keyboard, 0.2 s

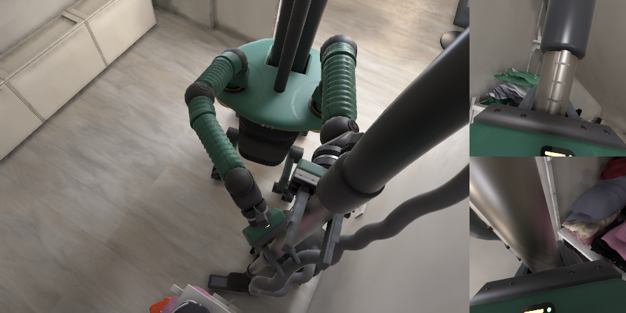R 171 784 90, 52 49 -71, -82 3 -58, 43. L 119 410 66, -41 -21 -89, -91 0 42, 42. Base. Camera 1514, 4 88 47, 100 -4 0

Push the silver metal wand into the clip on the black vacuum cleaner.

R> f3 x10 L> f3 w1 x9
